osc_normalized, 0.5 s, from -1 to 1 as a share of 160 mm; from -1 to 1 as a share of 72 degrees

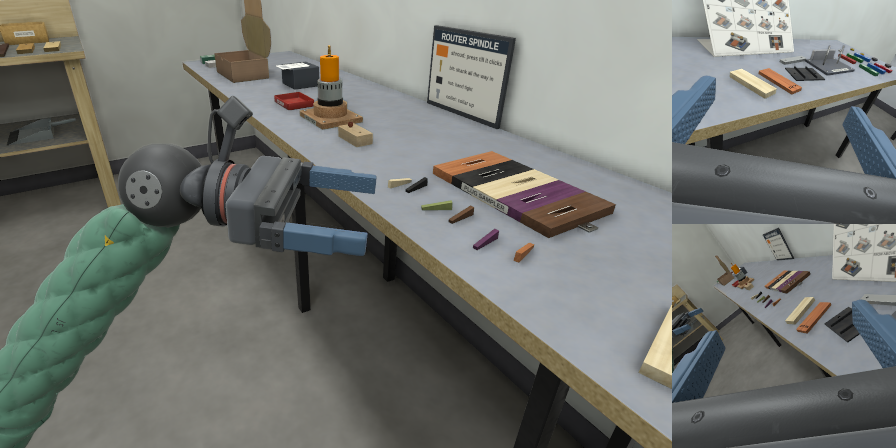R 537 -500 1115, 82 57 -7, 53 -80 -28, 110. L 738 199 1027, 44 -90 -7, -90 -44 -2, 110. Base. Camera 397 -7 1245, 71 49 -51, 56 -83 -1

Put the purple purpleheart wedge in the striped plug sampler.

[0.001, 0.002, 0.000, 0.000, 0.000, 0.000, -1.00, 0.001, 0.002, -0.001, 0.000, 0.000, 0.000, -1.00, 0.586, 0.796, -0.107]
